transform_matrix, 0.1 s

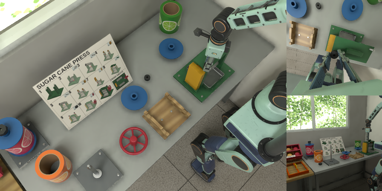R 327 45 998, 0 0 -100, 57 -82 0, 29. Base. Camera 42 625 1982, 32 -25 -91, -63 -78 -1
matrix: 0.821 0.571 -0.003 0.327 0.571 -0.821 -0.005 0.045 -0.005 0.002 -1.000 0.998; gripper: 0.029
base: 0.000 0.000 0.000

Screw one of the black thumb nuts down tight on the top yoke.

matrix: 0.828 0.560 -0.002 0.327 0.560 -0.828 -0.004 0.045 -0.004 0.002 -1.000 0.998; gripper: 0.023
